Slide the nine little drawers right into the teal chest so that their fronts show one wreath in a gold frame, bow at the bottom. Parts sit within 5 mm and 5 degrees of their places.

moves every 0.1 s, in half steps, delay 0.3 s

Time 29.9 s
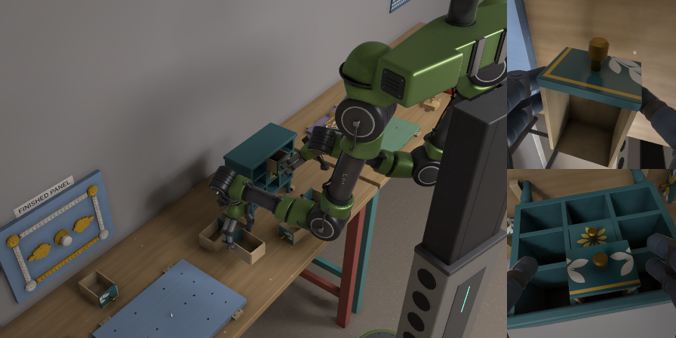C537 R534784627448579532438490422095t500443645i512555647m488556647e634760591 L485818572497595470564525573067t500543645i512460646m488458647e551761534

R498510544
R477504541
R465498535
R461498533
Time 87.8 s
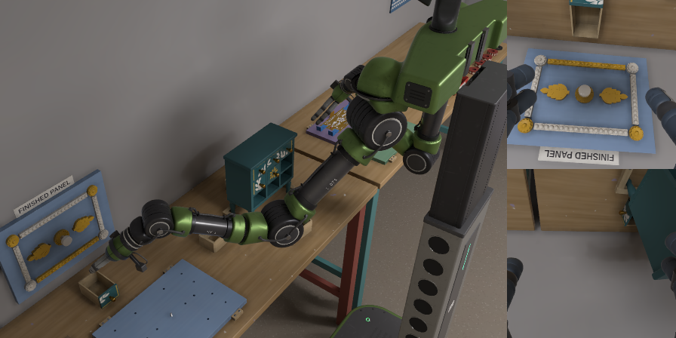C537 R562771692443581514464490407123t500429646i512570646m488570647e643780631 L399773511451577541436500423096t500557645i512444647m488444647e518756525

hold
hold
R502504500 L502504500
R506514502e500516500 L504512502e500516500
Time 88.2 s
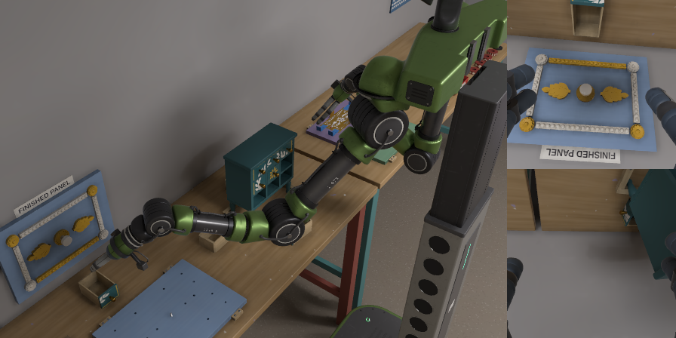C537 R563771693442581514464490407123t500429646i512570646m488570647e643780631 L400772512450577541436500423096t500557645i512444647m488444647e518756525

R506530502e498530502 L506524502e500530500
R504544502e498546502 L506538502e498544500
R502554500e500550500 L502552500e500550500
R502562500e506552496 L502562500e500554500
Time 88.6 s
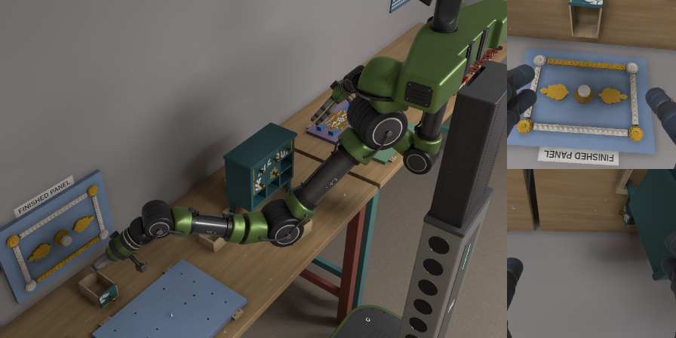C537 R562772692443581514464490407123t500429646i512570646m488570647e643780631 L399774511450577541436500423096t500557645i512444647m488444647e518757525

R502558500e504552498 L502558500e500554500
R504554500e500552500 L504552500e500552500
R504550500e498552502 L504546500e498552500
R504552500e498552500 L504548502e498552500
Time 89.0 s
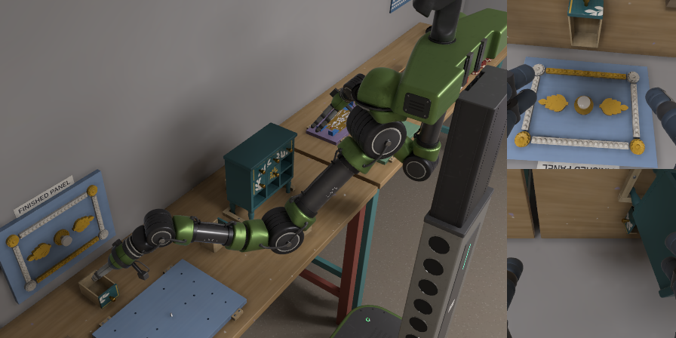C537 R563781693442581514464490407123t500429646i512570646m488570647e644789631 L399783511450577541436500423096t500557645i512444647m488444647e518765525

R504552500e498552500 L502550502e498552500
R504552500e500552500 L502550502e498552500
R502552500e498552500 L502550500e498552500
R502552500e498552502 L504548500e498552500
